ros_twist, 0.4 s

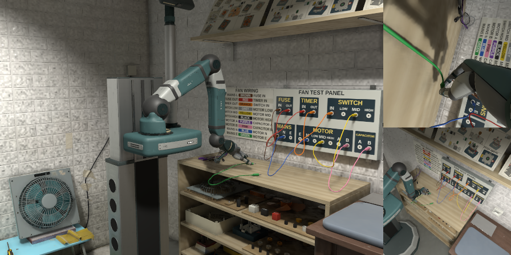R 142 513 39, 61 53 -59, -65 76 0, 1, tips 15 36 124, 16 58 125, 7 45 64. Base. Camera 1241 -838 457, -75 65 -14, 66 75 -1

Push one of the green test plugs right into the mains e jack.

twist: {linear: {x: 0.040, y: -0.041, z: 0.112}, angular: {x: -0.27, y: -0.40, z: 0.20}}
gripper: {position: 0.000}
thumb: {thumb_x: 0.000, thumb_y: 0.002, thumb_z: -0.002}
index: {index_x: 0.000, index_y: 0.000, index_z: 0.000}
middle: {middle_x: 0.000, middle_y: 0.000, middle_z: 0.000}
cmd_vel: {linear: {x: 0.000, y: 0.000}, angular: {z: 0.000}}
